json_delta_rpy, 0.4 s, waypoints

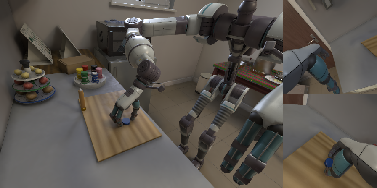R 745 -94 850, 0 0 -100, 100 -7 0, 46, tips 21 25 153, 30 92 154, 6 92 154. L 721 318 1079, 0 0 -100, -100 0 0, 119, tips 22 14 152, 30 -130 154, 6 -130 154. Base. Camera 1030 312 1311, -56 -63 -53, -78 61 10

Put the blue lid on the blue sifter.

{"right": {"position": {"x": 0.2, "y": -1.0, "z": -1.0}, "rotation": {"roll": -0.1, "pitch": 0.0, "yaw": -0.1}, "grip": 0.32, "thumb": {"thumb_x": 0.6, "thumb_y": 5.1, "thumb_z": -0.9}, "index": {"index_x": 0.0, "index_y": -3.9, "index_z": 0.0}, "middle": {"middle_x": 0.0, "middle_y": -3.3, "middle_z": 0.0}}, "left": {"position": {"x": 0.5, "y": 0.0, "z": -0.1}}, "base": {"forward": -0.1, "left": 0.1, "turn_left": 0.0}}
